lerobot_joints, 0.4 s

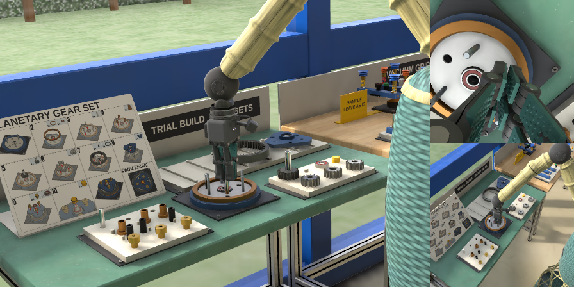R joints 146 6 16 110 -23 -40 19, 697 -128 92, 0 0 -100, -15 99 0, 4. Torso joints 559. Camera -224 1076 615, 59 -75 -28, -79 -61 -6
{"j1.pos": 145.9, "j2.pos": 6.5, "j3.pos": 16.2, "j4.pos": 109.7, "j5.pos": -22.5, "j6.pos": -40.4, "j7.pos": 18.7, "grip.pos": 3, "t1.pos": 559.5}

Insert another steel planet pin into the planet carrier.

{"j1.pos": 145.4, "j2.pos": 6.2, "j3.pos": 16.0, "j4.pos": 109.8, "j5.pos": -22.6, "j6.pos": -39.7, "j7.pos": 18.8, "grip.pos": 0, "t1.pos": 559.4}
